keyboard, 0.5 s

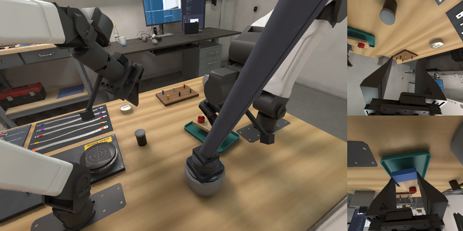R 136 341 376, -25 91 34, -76 3 -65, 54. L -157 246 431, 33 79 52, -81 -4 58, 59. Camera 385, -4 59 81, 100 6 0

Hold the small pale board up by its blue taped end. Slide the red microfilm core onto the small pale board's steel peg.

R> d1 f24 s2 x5
